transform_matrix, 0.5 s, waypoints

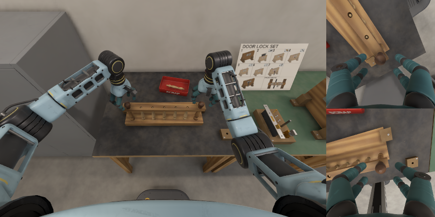R 536 -191 213, 1 0 -100, -23 -97 0, 60, tips 18 -38 131, 19 38 131, -19 38 131, -19 -38 131. L 533 181 209, 0 0 -100, -82 57 0, 60, tips 18 38 131, 19 -38 131, -19 -38 131, -19 38 131. Base. Head 0 55. Camera 127 1 732, 57 0 -82, 0 -100 0
right matrix: 0.974 -0.228 0.012 0.536 -0.228 -0.974 0.001 -0.191 0.011 -0.004 -1.000 0.213; gripper: 0.060; thumb: 0.018 -0.038 0.131; index: 0.019 0.038 0.131; middle: -0.019 0.038 0.131; ring: -0.019 -0.038 0.131
left matrix: -0.570 -0.822 0.004 0.533 -0.822 0.570 0.003 0.181 -0.005 -0.001 -1.000 0.209; gripper: 0.060; thumb: 0.018 0.038 0.131; index: 0.019 -0.038 0.131; middle: -0.019 -0.038 0.131; ring: -0.019 0.038 0.131
base: 0.000 0.000 0.000
head: -0.002 0.961

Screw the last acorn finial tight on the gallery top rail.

right matrix: 0.976 -0.011 0.216 0.529 -0.012 -1.000 0.005 -0.200 0.216 -0.007 -0.976 0.270; index: 0.019 0.039 0.131
left matrix: -0.556 -0.803 0.215 0.528 -0.822 0.569 0.003 0.189 -0.125 -0.175 -0.977 0.271; thumb: 0.018 0.039 0.131; middle: -0.019 -0.039 0.131
head: 0.000 0.959
